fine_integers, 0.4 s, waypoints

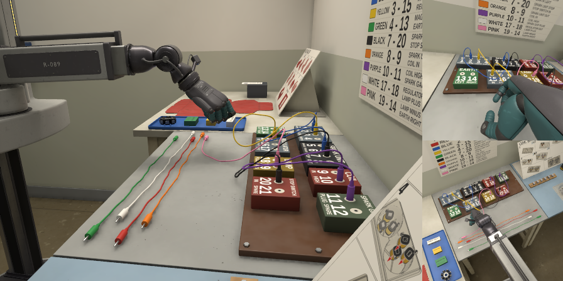R 671 130 88, 10 44 -89, 91 -40 -10, 6, tips 18 30 104, 18 66 105, 6 36 87, -9 31 78, -18 32 70. Base. Camera 829 -762 314, -19 93 -30, 98 20 -2
67050,13017,8832,-23384,-14911,-4682,622,1803,2954,10438,1773,6574,10535,631,3578,8670,-854,3129,7830,-1809,3191,7013,0,0,0

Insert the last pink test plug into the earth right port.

60928,20876,2210,-19672,-19001,-2680,667,1748,2894,10441,1768,6511,10483,595,3597,8728,-854,3115,7780,-1792,3214,7077,3,10,-1
